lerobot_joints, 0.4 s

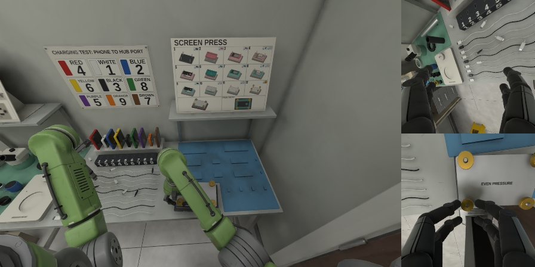R joints -45 -9 72 55 75 -165 -150, 384 102 99, -1 0 -100, 0 -100 0, 24, tips 18 -20 147, 18 20 147, -18 19 147, -18 -20 147. L joints 33 -29 96 63 116 131 163, 417 505 223, 19 47 -86, -26 -82 -50, 126, tips 18 74 147, 18 -74 146, -18 -74 146, -18 74 147. Torso joints 663. Base. Camera 116 5 717, 74 3 -67, 4 -100 0
{"right_j1.pos": -44.5, "right_j2.pos": -9.0, "right_j3.pos": 71.9, "right_j4.pos": 55.2, "right_j5.pos": 75.5, "right_j6.pos": -165.2, "right_j7.pos": -150.0, "right_grip.pos": 19, "right_thumb_x.pos": 18.4, "right_thumb_y.pos": -20.3, "right_thumb_z.pos": 146.6, "right_index_x.pos": 18.4, "right_index_y.pos": 19.9, "right_index_z.pos": 146.7, "right_middle_x.pos": -18.4, "right_middle_y.pos": 19.4, "right_middle_z.pos": 146.7, "right_ring_x.pos": -18.4, "right_ring_y.pos": -19.8, "right_ring_z.pos": 146.6, "left_j1.pos": 33.4, "left_j2.pos": -29.0, "left_j3.pos": 96.3, "left_j4.pos": 63.1, "left_j5.pos": 115.6, "left_j6.pos": 130.6, "left_j7.pos": 163.2, "left_grip.pos": 100, "left_thumb_x.pos": 18.4, "left_thumb_y.pos": 74.1, "left_thumb_z.pos": 146.6, "left_index_x.pos": 18.4, "left_index_y.pos": -73.9, "left_index_z.pos": 146.4, "left_middle_x.pos": -18.4, "left_middle_y.pos": -74.3, "left_middle_z.pos": 146.5, "left_ring_x.pos": -18.4, "left_ring_y.pos": 74.0, "left_ring_z.pos": 146.6, "t1.pos": 663.5, "forward.pos": 0.0, "left.pos": 0.0, "turn_left.pos": 0.0}

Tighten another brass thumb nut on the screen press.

{"right_j1.pos": -44.7, "right_j2.pos": -8.2, "right_j3.pos": 68.1, "right_j4.pos": 58.3, "right_j5.pos": 75.1, "right_j6.pos": -164.8, "right_j7.pos": -154.1, "right_grip.pos": 19, "right_thumb_x.pos": 18.4, "right_thumb_y.pos": -19.8, "right_thumb_z.pos": 146.6, "right_index_x.pos": 18.4, "right_index_y.pos": 19.8, "right_index_z.pos": 146.7, "right_middle_x.pos": -18.4, "right_middle_y.pos": 19.7, "right_middle_z.pos": 146.8, "right_ring_x.pos": -18.4, "right_ring_y.pos": -19.9, "right_ring_z.pos": 146.7, "left_j1.pos": 33.4, "left_j2.pos": -29.0, "left_j3.pos": 96.3, "left_j4.pos": 63.1, "left_j5.pos": 115.6, "left_j6.pos": 130.7, "left_j7.pos": 163.2, "left_grip.pos": 100, "left_thumb_x.pos": 18.4, "left_thumb_y.pos": 74.0, "left_thumb_z.pos": 146.6, "left_index_x.pos": 18.4, "left_index_y.pos": -73.7, "left_index_z.pos": 146.5, "left_middle_x.pos": -18.4, "left_middle_y.pos": -74.1, "left_middle_z.pos": 146.5, "left_ring_x.pos": -18.4, "left_ring_y.pos": 74.1, "left_ring_z.pos": 146.5, "t1.pos": 663.5, "forward.pos": -0.1, "left.pos": 0.0, "turn_left.pos": 0.0}
